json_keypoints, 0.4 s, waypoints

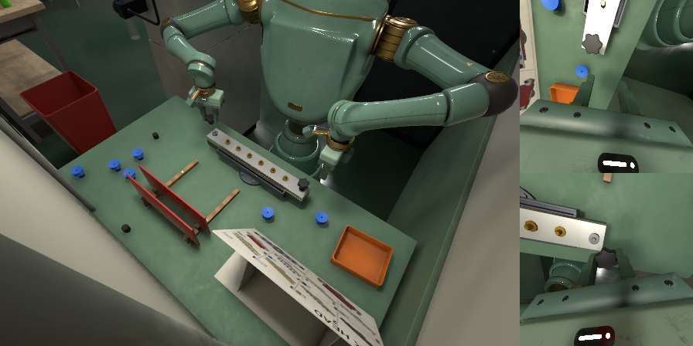R 348 -256 984, 1 -1 -100, 25 -97 1, 34. L 398 214 1030, 0 0 -100, -100 8 0, 42. Base. Camera 910 245 1657, -52 -26 -81, -48 88 2
{"right": {"points": [347.3, -254.6, 1104.2, 341.5, -229.7, 983.9, 355.2, -282.1, 984.6]}, "left": {"points": [397.7, 214.4, 1150.2, 367.0, 216.7, 1030.0, 429.2, 211.7, 1030.3]}, "base": [0.0, 0.0, 0.000]}

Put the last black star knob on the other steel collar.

{"right": {"points": [353.9, -232.9, 1105.5, 351.5, -224.9, 985.4, 358.4, -243.7, 985.7]}, "left": {"points": [397.4, 214.4, 1150.2, 366.8, 216.6, 1030.1, 429.0, 211.6, 1030.4]}, "base": [-0.1, 0.1, 0.000]}
